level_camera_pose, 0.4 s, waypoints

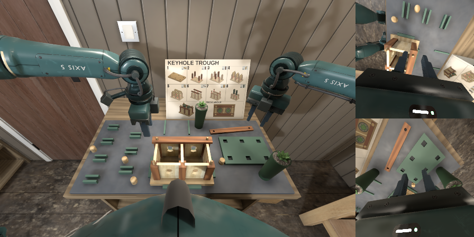R 292 381 372, 0 100 0, 80 0 -60, 37. L -98 354 311, 1 100 0, 0 0 100, 37. Base. Head 0 45. Camera 556, 0 71 71, 100 0 0
R573595343500600500580500440037 L475588328501600500500500600037 B500500500 E500500

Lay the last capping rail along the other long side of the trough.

R568607359500600500541500409037 L451582328501600499499501600037
